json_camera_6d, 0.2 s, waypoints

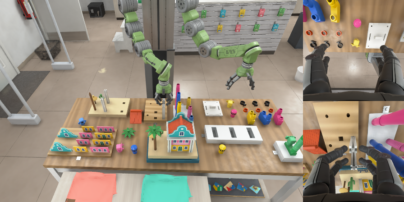R 79 5 1234, 4 73 68, 100 2 -8, 27, tips 19 -21 147, 18 22 146, -18 22 146, -18 -22 146. L 563 -95 1225, 4 73 68, -100 -1 8, 126, tips 18 74 147, 18 -74 147, -18 -74 147, -18 74 147. Base. Camera 986, -4 -73 -68
{"right": {"position": [0.079, 0.005, 1.234], "rotation": [0.072, -0.679, 0.731, 0.997, 0.018, -0.081], "gripper": 0.027, "thumb": [0.019, -0.021, 0.147], "index": [0.018, 0.022, 0.146], "middle": [-0.018, 0.022, 0.146], "ring": [-0.018, -0.022, 0.146]}, "left": {"position": [0.563, -0.095, 1.225], "rotation": [-0.065, 0.679, -0.731, -0.997, -0.014, 0.076], "gripper": 0.126, "thumb": [0.018, 0.074, 0.147], "index": [0.018, -0.074, 0.147], "middle": [-0.018, -0.074, 0.147], "ring": [-0.018, 0.074, 0.147]}, "base": [0.000, 0.000, 0.000]}

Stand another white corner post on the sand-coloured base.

{"right": {"position": [0.079, 0.006, 1.235], "rotation": [0.063, -0.679, 0.731, 0.997, 0.013, -0.074], "gripper": 0.022, "thumb": [0.019, -0.015, 0.146], "index": [0.018, 0.018, 0.146], "middle": [-0.018, 0.017, 0.146], "ring": [-0.018, -0.017, 0.146]}, "left": {"position": [0.564, -0.095, 1.225], "rotation": [-0.065, 0.679, -0.731, -0.997, -0.013, 0.077], "gripper": 0.126, "thumb": [0.018, 0.074, 0.147], "index": [0.018, -0.074, 0.147], "middle": [-0.018, -0.074, 0.147], "ring": [-0.018, 0.074, 0.147]}, "base": [0.000, 0.000, 0.000]}
